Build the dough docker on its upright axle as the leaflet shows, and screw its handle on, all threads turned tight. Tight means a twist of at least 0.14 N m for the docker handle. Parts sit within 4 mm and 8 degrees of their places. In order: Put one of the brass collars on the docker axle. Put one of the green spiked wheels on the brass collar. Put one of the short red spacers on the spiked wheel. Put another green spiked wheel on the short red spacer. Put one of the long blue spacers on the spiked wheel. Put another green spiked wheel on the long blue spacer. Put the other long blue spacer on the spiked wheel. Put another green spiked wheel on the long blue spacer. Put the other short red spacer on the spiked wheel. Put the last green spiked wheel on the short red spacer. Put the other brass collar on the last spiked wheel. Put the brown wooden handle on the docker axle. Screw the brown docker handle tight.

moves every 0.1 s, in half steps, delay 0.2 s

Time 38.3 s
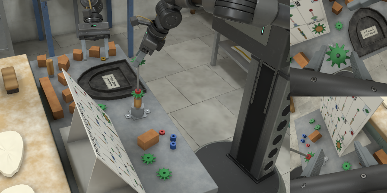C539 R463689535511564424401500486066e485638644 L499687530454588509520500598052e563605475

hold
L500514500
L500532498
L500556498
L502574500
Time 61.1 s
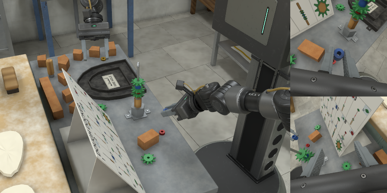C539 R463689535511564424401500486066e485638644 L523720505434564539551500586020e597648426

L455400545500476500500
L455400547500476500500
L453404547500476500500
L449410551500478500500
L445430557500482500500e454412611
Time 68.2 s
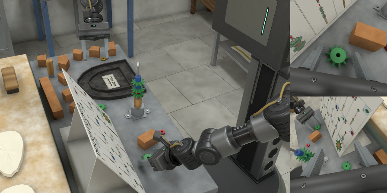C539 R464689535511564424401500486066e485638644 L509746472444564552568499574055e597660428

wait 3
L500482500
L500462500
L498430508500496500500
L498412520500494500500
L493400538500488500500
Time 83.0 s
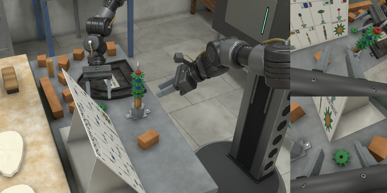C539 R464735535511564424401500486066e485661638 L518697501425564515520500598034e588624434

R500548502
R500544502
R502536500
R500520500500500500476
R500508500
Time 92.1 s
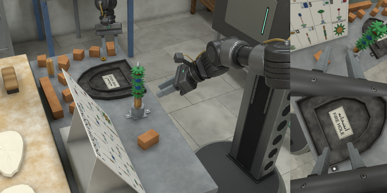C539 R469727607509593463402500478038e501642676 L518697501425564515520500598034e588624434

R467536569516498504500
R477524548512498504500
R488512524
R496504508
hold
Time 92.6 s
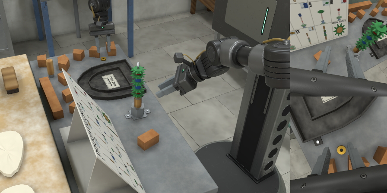C539 R460736625506597476403500475038e500644676 L518697501425564515520500598034e588625434

hold
hold
R500514500
R500530500
R500544500
R500546500
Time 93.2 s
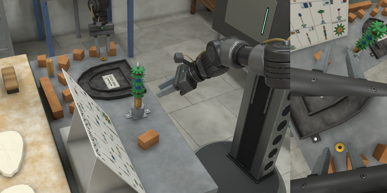C539 R460738625506597477403500475038e500645675 L518697501425564515520500598034e588625434

R500538500
R502526500500500500476
R500512500
R500504500
hold
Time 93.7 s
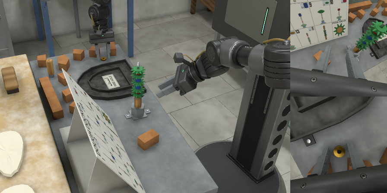C539 R460747625506597477403500475026e499648673 L518697501425564515520500598034e588625434

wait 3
R502482498
R504462492500502500500
R515438472500508500500
R527428449500514500500e504470508
R537426427500518500500
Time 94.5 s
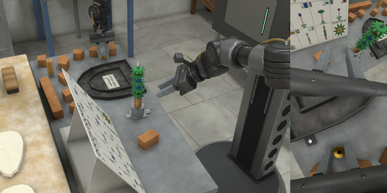C539 R460744625506597476403500476024e499647674 L518697501425564515520500598034e588625434

R542428413500522500500
R544432407500524498500
R544432407500524498500
R546434409500524498500
R546432409500524500500
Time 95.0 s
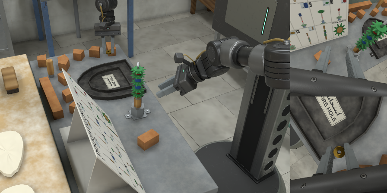C539 R470725605501597476400500494024e497640671 L518697500425564515520500598034e588625434

R546432409500524500500
R546432409500524498500e467456433
R546432407498524498500e470448421
R546434411500524500500e474434411
R546434409500524500500e480420404
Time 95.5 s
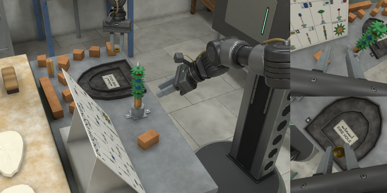C539 R481708582496597476401500514024e489631656 L518697501425564515520500598034e588625434

R546432409500524500500e488414400
R546432409500524498500e494424400
R546434409500524498500e504422398
R546436407500524500500e516416390
R546442407500522500500e524424388
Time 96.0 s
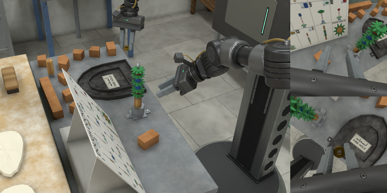C539 R490693562492597477405500532024e486615636 L518697500425564515520500598034e588625434

R548456407500518500500
R546476413498512500500
R531504439498506500500
R515522468
R504522490
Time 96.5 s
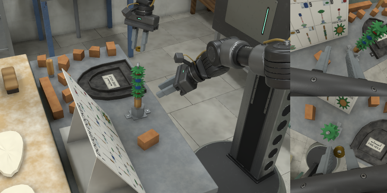C539 R502681539488597479412500548024e490600609 L518697500425564515520500598034e588625434

hold
hold
hold
hold
R498502498
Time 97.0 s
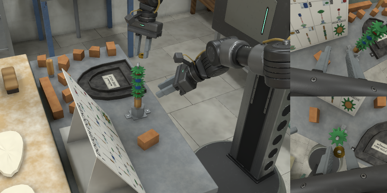C539 R503684534488597478413500549024e490602604 L518697501425564515520500598034e588625434

R496502496
R494502492
R494500490
R496502490
R496502490
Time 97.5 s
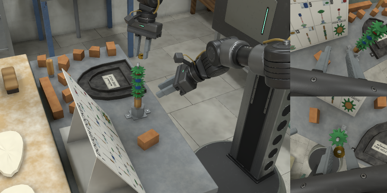C539 R502685533488597478413500549024e490602603 L518697501425564515520500598034e588625434

R494502490
R492500490
R494500490
R494500490
R496502490
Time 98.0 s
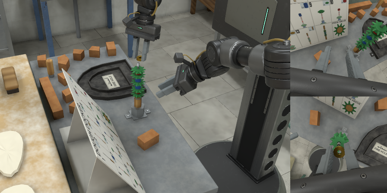C539 R501685530488597479413500549024e490603601 L518697500425564515520500598034e588625434

R496504492
R496506494
R498508496
R500510498
R500512500
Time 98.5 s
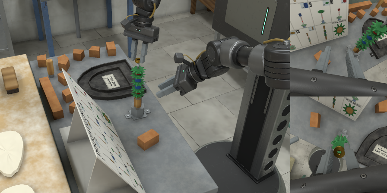C539 R500686528488597479413500549024e490604599 L518697500425564515520500598034e588625434

R500510502
hold
R500500500
hold
hold
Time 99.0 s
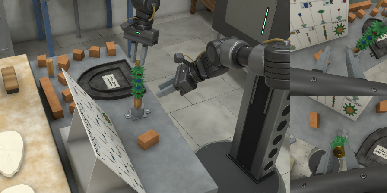C539 R500689528488597478413500549024e490605599 L518697501425564515520500598034e588625434

R502510500
R500520500
R500524500
R500520500500500500514
hold
hold
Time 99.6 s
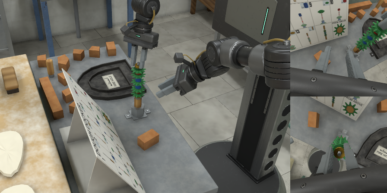C539 R500693528488597479413500549023e489608598 L518697500425564515520500598034e588625434

hold
R500500500
hold
hold
hold
hold
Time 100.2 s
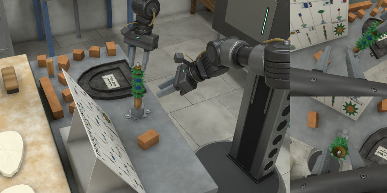C539 R500693528488597479413500549038e489608598 L518697500425564515520500598034e588625434

hold
R500478500e506482504
R498456502500500500504e512466510
R480438512498502502500e509460532
R459440527494506504500e503470556
R431472543488508506500e488498578
R413512554486510508500
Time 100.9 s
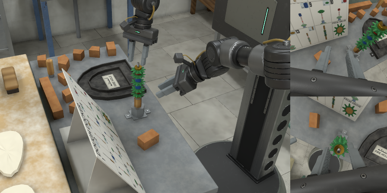C539 R497684530487597478413500549043e490602604 L518697500425564515520500598034e588625434

R401536560486512510500
R399540560484512510500
R401538560484512510500
R401538562486512512500
R401538562486514512500e498552586
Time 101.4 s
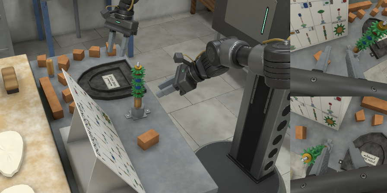C539 R475688543478592468418500557042e485613627 L518697500425564515520500598034e588625433

R401536560484512512500e504550582
R401538560484512512500e508550578
R401538562486512514500e511550572
R401536562486512514500e513546564
R401536560486512514500
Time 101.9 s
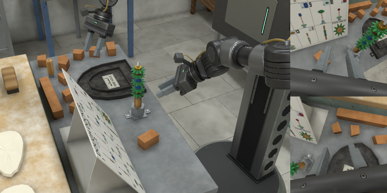C539 R451698559466585460424501565042e487625647 L518697500425564515520500598034e588625434

R401536560486514514500
R401536560486514514500
R401536562486512514500
R399536562488512516500
R403534560488512516500
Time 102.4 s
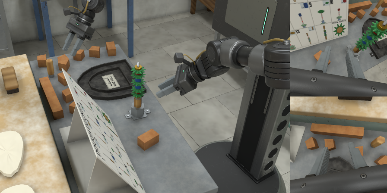C539 R426707574452576455432500573042e490636658 L518697501425564515520500598034e588625434

R407532556488512514500
R427526543490508512500
R449518529492506508500
R476508512
R492500502
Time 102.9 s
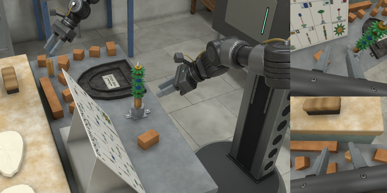C539 R405715589440566454439500579042e490645659 L518697501425564515520500598034e588625434

R500498498500500502500
hold
hold
R500516500500506500500e496500492
R500534500500510500500
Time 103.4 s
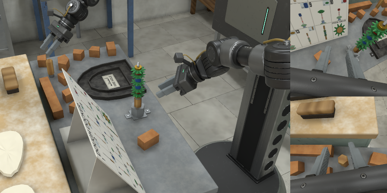C539 R403716590439564453439500580042e490645658 L518697500425564515520500598034e588625434

R500556498500510500500
R500568498500506500500
R500568500
R500560500
R500544500
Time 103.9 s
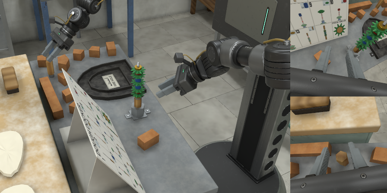C539 R403727590437564457444500583042e488652654 L518697500425564515520500598034e588625434

R502528500500500500472
R502512500
R500504500
hold
hold
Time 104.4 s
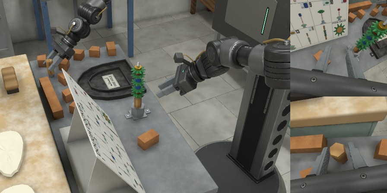C539 R403736590437564457444500583027e488656652 L518697500425564515520500598034e588625434

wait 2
R500482500
R502458500
R512428492500496500500
R528412483500490500500
R553410465500482500500
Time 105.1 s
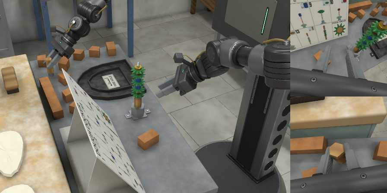C539 R403731590437564457444500583025e489652655 L518697501425564515520500598034e588625434

R575422451500474500500e513450536
R589434442500468500500
R593442438500466500500
R595444438500466498500
R599444436500466498500
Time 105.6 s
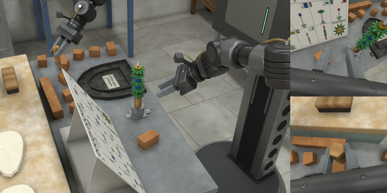C539 R418711579445564446430500571025e492641663 L518697500425564515520500598034e588625434

R599442436500466498500
R599444436500464500500
R599444436500464500500
R601444438500464500500e496470488
R601444438500466500500e494466484
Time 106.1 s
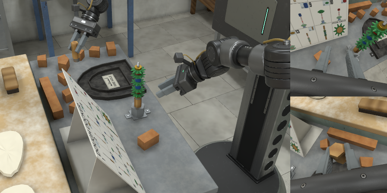C539 R442697564463564433412500548025e493636665 L518697501425564515520500598034e588625434

R599444440500466498500
R599444438500466498500
R599444440500466500500
R599444440500466500500
R599444440500466500500e487462454
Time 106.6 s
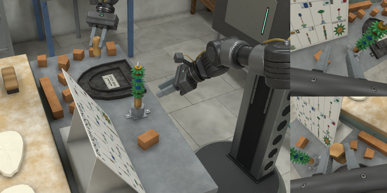C539 R464685550481564426403500524025e492630661 L518697501425564515520500598034e588625434

R599448440500468498500e487458450
R601452440500470500500
R597466444500476500500
R589482448500482500500
R563506463
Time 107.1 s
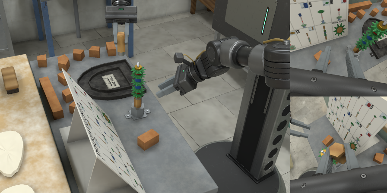C539 R488672535502564423400500497025e489621650 L518697501425564515520500598034e588625434

R532524481500496500500
R510522494
hold
hold
R500500500
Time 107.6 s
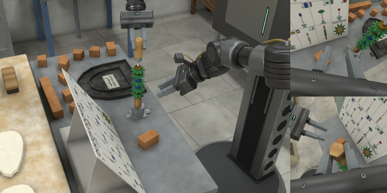C539 R501673526509565424401500488025e486620640 L518697500425564515520500598034e588625434

hold
R500502500
R498506502
R500508502
R500510500
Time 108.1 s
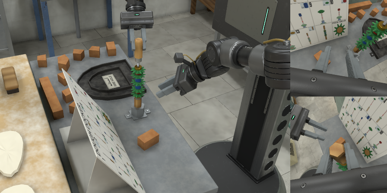C539 R501673526509564424401500488025e486620641 L518697500425564515520500598034e588625434

R500510500
R500510500
R500510500
R500510500e500500500
R500510500
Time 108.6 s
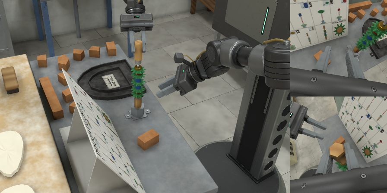C539 R501676527509564424401500488025e485622640 L518697500425564515520500598034e588625434

R500508500
R500506500
hold
R500500500
hold
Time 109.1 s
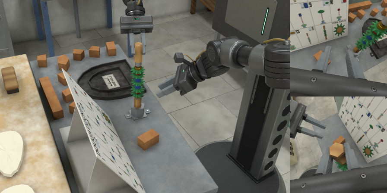C539 R501678527509564424401500488025e485622640 L518697501425564515520500598034e588625434

hold
hold
hold
hold
R500500500502500500529
R500500502504498500500
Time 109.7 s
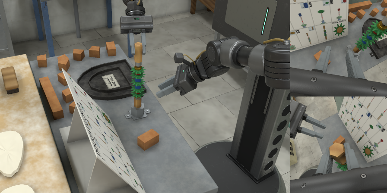C539 R501678527509564424401500488025e485622640 L518697501425564515520500598034e588625434

R500502502510496502500
R502504502518494502500
R502508502532488507500
R504512504542482509500
R502510504552478513500
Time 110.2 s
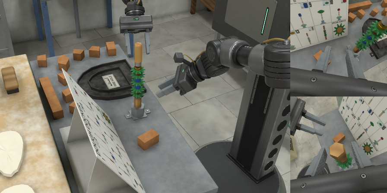C539 R501679527511573433401500484054e485617635 L518697501425564515520500598034e588625434

R502510506556478515500
R500510508558478517500
R500510508558476519500e547424367
R498508508556476523500
R496506508552470525484
